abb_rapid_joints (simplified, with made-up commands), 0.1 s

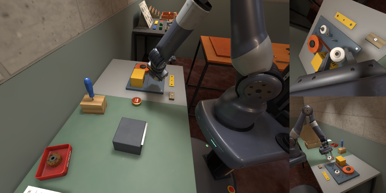R joints 38 40 112 -71 36 -10, 295 -339 108, -17 -57 -80, -59 71 -38, 45. Torso joints 541. Base. Camera 485 276 534, -15 -72 -68, -98 17 3
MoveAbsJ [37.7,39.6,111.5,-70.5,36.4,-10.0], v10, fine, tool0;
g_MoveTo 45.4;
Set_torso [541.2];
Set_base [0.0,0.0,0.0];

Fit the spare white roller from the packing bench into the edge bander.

MoveAbsJ [40.3,41.2,114.7,-91.9,35.7,-10.8], v1000, fine, tool0;
g_MoveTo 39.4;
